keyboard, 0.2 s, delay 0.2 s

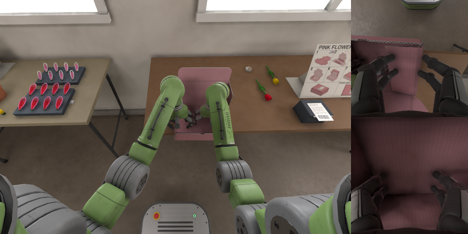R 165 688 462, 0 99 15, -100 0 0, 98, tips 18 -57 147, 18 57 147, -18 58 147, -18 -58 147. L 20 619 397, 13 99 7, -99 13 -1, 57, tips 19 34 147, 18 -39 147, -18 -34 147, -18 27 143. Base. Head 0 55. Camera 1468, 0 82 58, 100 0 0

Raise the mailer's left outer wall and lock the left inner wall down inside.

R> s1 x16 L> a3 f8 j1 x38 thumb 0 -17 -6 index 0 21 -8 middle 0 25 -9 ring 0 -28 -8
